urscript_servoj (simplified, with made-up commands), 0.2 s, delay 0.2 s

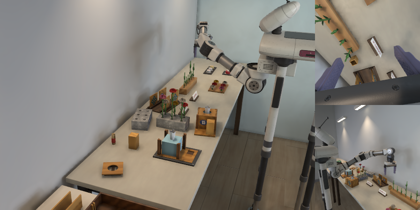R joints 6 116 89 67 66 101 32, 675 -401 1101, -1 1 -100, -96 29 1, 98. Torso joints 609. Base. Camera 135 1922 1742, 33 -86 -40, -93 -36 2
servoj([0.1085, 2.0208, 1.5601, 1.1683, 1.1483, 1.7587, 0.5513])
rq_move(27)
set_torso([0.609])
set_base([0.000, 0.000, 0.0000])

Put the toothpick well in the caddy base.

servoj([0.0721, 1.9357, 1.5327, 1.0335, 1.1961, 1.8243, 1.1573])
rq_move(80)
set_base([0.000, 0.000, -0.0002])
